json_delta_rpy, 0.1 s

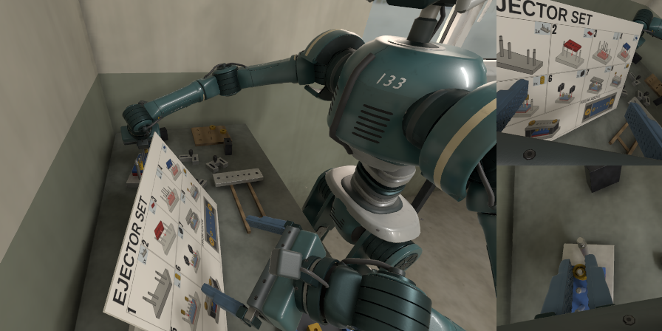R 590 -424 937, 5 -63 -78, -100 -7 -1, 15. L 429 189 1093, 52 -75 -40, -71 -64 28, 110. Base. Camera 502 408 1424, -28 -76 -58, -95 30 7

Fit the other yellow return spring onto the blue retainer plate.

{"right": {"position": {"x": -0.2, "y": -0.5, "z": -3.6}, "grip": 0.00}}
